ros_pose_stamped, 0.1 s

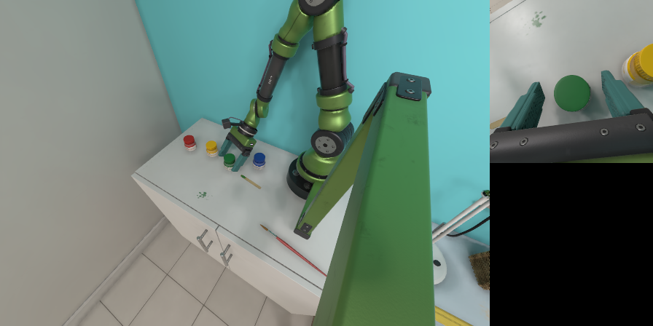R 289 97 39, 24 57 -79, 92 -39 0, 80. Camera 19 434 542, 33 -55 -77, -86 -51 0
pose: {position: {x: 0.2895, y: 0.0973, z: 0.0392}, orientation: {x: -0.788, y: -0.523, z: -0.271, w: 0.180}}
gripper: {position: 0.0804}

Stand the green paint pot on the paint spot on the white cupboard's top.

pose: {position: {x: 0.2897, y: 0.0974, z: 0.0315}, orientation: {x: -0.788, y: -0.523, z: -0.272, w: 0.179}}
gripper: {position: 0.0654}
